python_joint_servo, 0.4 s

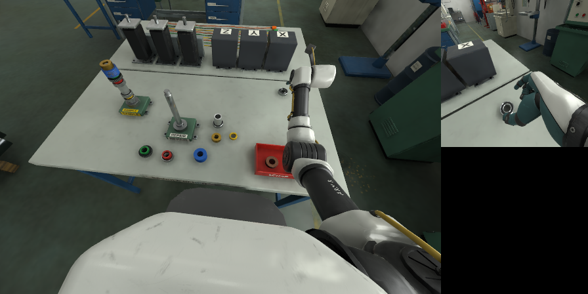R joints 48 5 60 -3 -55 63, 745 -282 110, 49 42 -76, 64 -77 -1, 43, tips 15 7 124, 15 86 125, 6 43 74, -10 40 66, -21 39 59. Torso joints 355. Base. Camera 74 4 587, 47 6 -88, 11 -99 -1
arm.servo_j([0.839, 0.090, 1.049, -0.049, -0.952, 1.091])
arm.gripper.move(0.043)
arm.move_thumb(0.015, 0.007, 0.124)
arm.move_index(0.015, 0.086, 0.125)
arm.move_middle(0.006, 0.043, 0.074)
arm.move_ring(-0.010, 0.040, 0.066)
arm.move_little(-0.021, 0.039, 0.059)
torso.move(0.355)
base.move(0.000, 0.000, 0.000)

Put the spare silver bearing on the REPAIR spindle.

arm.servo_j([0.847, 0.093, 1.120, -0.044, -1.003, 1.088])
arm.move_thumb(0.015, 0.006, 0.124)
torso.move(0.314)
